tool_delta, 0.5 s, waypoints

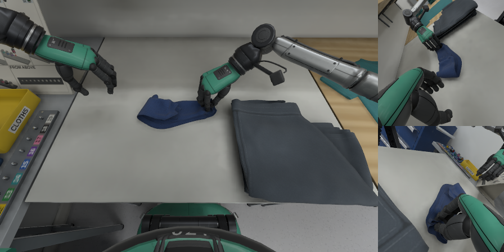R 66 392 304, -12 99 -4, -93 -12 -34, 0, tips 15 40 125, 21 53 126, 4 52 125, -13 47 122, -28 48 109. L -247 305 291, -1 100 -1, -98 -1 -18, 50, tips 15 -15 124, 21 -79 125, 3 -79 125, -13 -80 121, -28 -82 110. Base. Head 0 48. Camera 1210, 0 86 50, 100 0 0

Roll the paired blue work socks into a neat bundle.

R500506482500501502501t505540477i498476488m501488495r500500500l500500500 L500500500500500500501t500500500i500500500m500500500r500500500l500500500 B500500500 E500500
